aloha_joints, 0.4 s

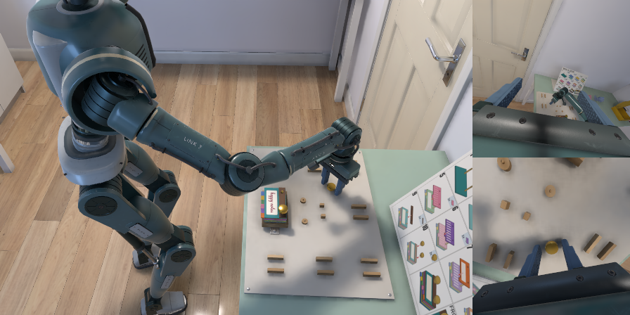R joints 53 31 -50 58 55 -87 -5, 568 -306 19, 0 2 -100, -36 93 1, 40. L joints 88 41 -33 122 76 -83 -128, 436 99 562, 72 -60 -36, -54 -80 26, 110. Torso joints 435. Base. Camera 105 -922 915, 19 66 -73, 95 -30 -1
[1.541, 0.723, -0.578, 2.126, 1.320, -1.454, -2.234, 1.00, 0.928, 0.547, -0.877, 1.011, 0.968, -1.524, -0.082, 0.37, 0.435, 0.000, 0.000, 0.000]

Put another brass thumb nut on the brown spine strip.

[1.541, 0.723, -0.578, 2.126, 1.320, -1.454, -2.234, 1.00, 0.929, 0.547, -0.877, 1.011, 0.968, -1.524, -0.082, 0.16, 0.435, 0.000, 0.000, 0.000]
